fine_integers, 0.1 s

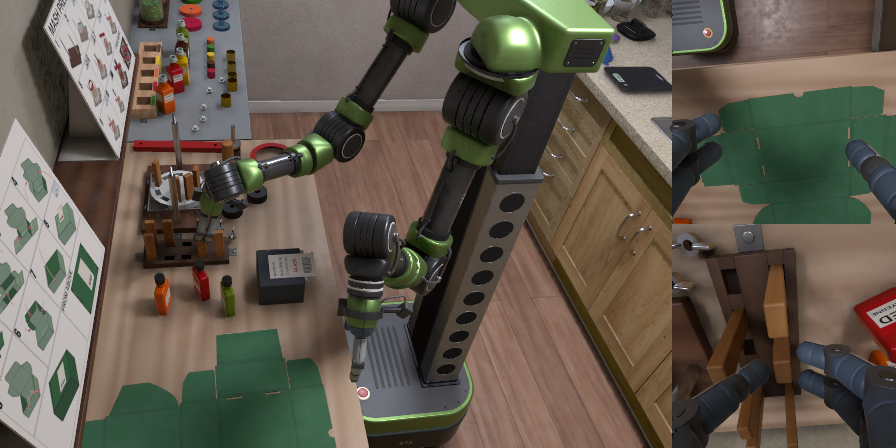R 626 36 107, 27 0 -96, -1 100 0, 20, tips 0 -19 145, 12 18 147, -12 18 147. L 342 510 262, 0 0 -100, 17 99 0, 90, tips 0 54 145, 12 -53 147, -12 -53 147. Base. Camera 550 1103 1170, -17 -70 -69, -98 15 9
62607,3600,10727,-100,28642,30,1964,0,-1906,14519,1151,1784,14673,-1152,1753,14685,34166,51018,26246,2719,31288,-32,9019,0,5429,14523,1152,-5300,14679,-1151,-5300,14679,0,0,0

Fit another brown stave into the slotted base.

62606,3643,10359,-117,28632,62,1975,0,-1913,14515,1151,1718,14669,-1152,1731,14683,34174,51015,26251,2720,31289,-17,9009,0,5456,14520,1152,-5304,14607,-1152,-5304,14607,-3,-11,0
